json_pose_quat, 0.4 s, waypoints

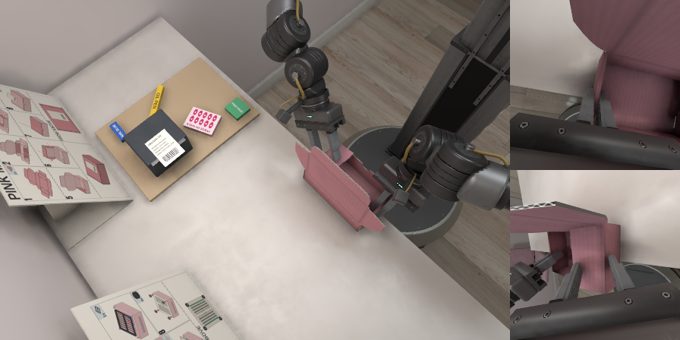R 401 -104 66, 23 62 -75, 17 -78 -60, 45. L 403 67 36, 43 -1 -90, -3 -100 0, 6. Base. Camera 742 107 864, -22 -34 -91, -74 67 -7
{"right": {"position": [0.401, -0.104, 0.066], "rotation": [0.326, -0.934, -0.043, -0.139], "gripper": 0.045}, "left": {"position": [0.403, 0.067, 0.036], "rotation": [0.004, 0.975, -0.012, 0.220], "gripper": 0.006}, "base": [0.000, 0.000, 0.000]}

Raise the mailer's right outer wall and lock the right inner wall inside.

{"right": {"position": [0.403, -0.097, 0.054], "rotation": [0.090, -0.975, -0.014, -0.205], "gripper": 0.037}, "left": {"position": [0.403, 0.067, 0.032], "rotation": [0.004, 0.976, -0.011, 0.216], "gripper": 0.000}}
